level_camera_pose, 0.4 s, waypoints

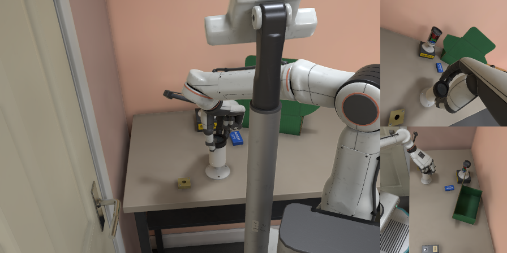R 50 718 989, -1 100 0, 49 0 87, 51, tips 20 29 176, 33 102 178, 9 102 178, -14 61 79, -31 60 72. Base. Camera 854, -3 56 83, 100 5 0
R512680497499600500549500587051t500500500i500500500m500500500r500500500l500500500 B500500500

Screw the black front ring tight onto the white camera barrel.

R513679497501600500598499520036t504530493i498486497m500486496l501500500
